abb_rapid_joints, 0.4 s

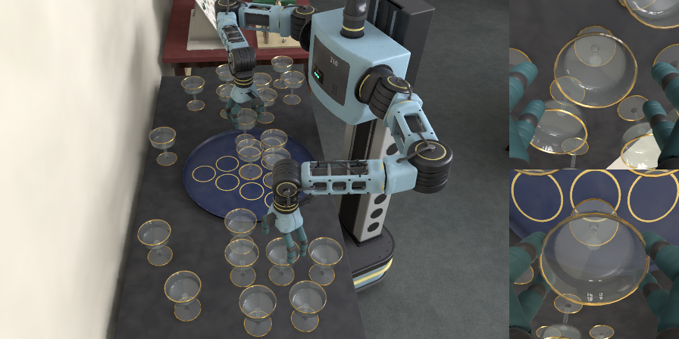R joints 88 51 -90 133 88 -90 73, 338 -135 146, 0 -1 -100, 99 16 0, 70, tips 19 -43 131, 19 43 132, -19 44 132, -19 -43 132. L joints 104 75 -108 103 93 -85 -54, 451 380 146, 0 0 -100, -15 99 0, 91, tips 19 54 131, 19 -54 131, -19 -53 131, -19 53 131. Torso joints 608. Base. Camera 803 1015 1080, -29 -67 -69, -91 41 -1
T_ROB_R: MoveAbsJ [87.8,51.1,-89.7,133.1,87.6,-90.3,72.7], vmax, fine, tool0;
T_ROB_R: g_MoveTo 69.8;
T_ROB_R: Set_thumb [18.9,-43.4,131.1];
T_ROB_R: Set_index [18.6,42.6,131.9];
T_ROB_R: Set_middle [-18.6,43.6,131.6];
T_ROB_R: Set_ring [-18.6,-43.5,131.5];
T_ROB_L: MoveAbsJ [104.2,75.1,-107.7,103.1,92.6,-85.1,-53.7], vmax, fine, tool0;
T_ROB_L: g_MoveTo 90.9;
T_ROB_L: Set_thumb [19.1,53.6,131.1];
T_ROB_L: Set_index [18.6,-53.6,131.3];
T_ROB_L: Set_middle [-18.6,-53.2,131.3];
T_ROB_L: Set_ring [-18.6,53.3,131.4];
Set_torso [608.0];
Set_base [0.0,0.0,0.0];

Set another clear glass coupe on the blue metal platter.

T_ROB_R: MoveAbsJ [87.2,49.9,-90.2,133.5,86.7,-89.6,74.2], vmax, fine, tool0;
T_ROB_R: g_MoveTo 54.9;
T_ROB_R: Set_thumb [18.7,-35.7,131.1];
T_ROB_R: Set_index [18.6,31.0,131.7];
T_ROB_R: Set_middle [-18.6,29.1,131.2];
T_ROB_R: Set_ring [-18.6,-29.7,131.3];
T_ROB_L: MoveAbsJ [103.4,75.3,-106.9,102.7,92.0,-85.1,-54.0], vmax, fine, tool0;
T_ROB_L: g_MoveTo 91.1;
T_ROB_L: Set_thumb [19.1,53.4,131.2];
Set_torso [608.8];
Set_base [0.0,0.1,0.0];
